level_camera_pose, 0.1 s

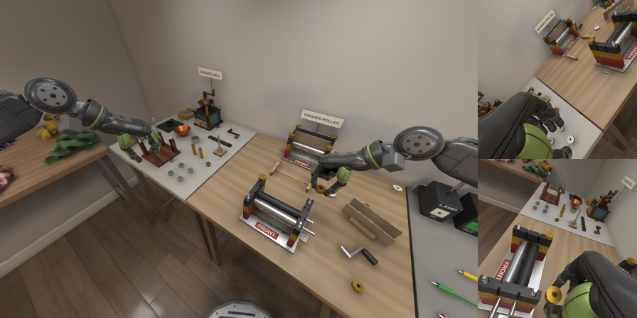R 236 381 295, -18 97 -18, -69 0 72, 10, tips 16 29 125, 15 64 126, 6 44 67, -10 41 60, -22 40 54. L -272 320 368, 0 100 -1, -81 0 -58, 30, tips 15 -24 125, 21 -69 126, 4 -69 126, -13 -69 122, -27 -71 109. Base. Camera 552, 0 67 74, 100 0 0
R559595324482597482431500572010t500500500i500500500m500500500r500500500l500500500 L432580342500600499419500442030t500500500i500500500m500500500r500500500l500500500 B500500500

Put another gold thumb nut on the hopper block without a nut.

R555595321484596480422500562000t501506499i501495499r500500501l501500501 Li500499500r500501500
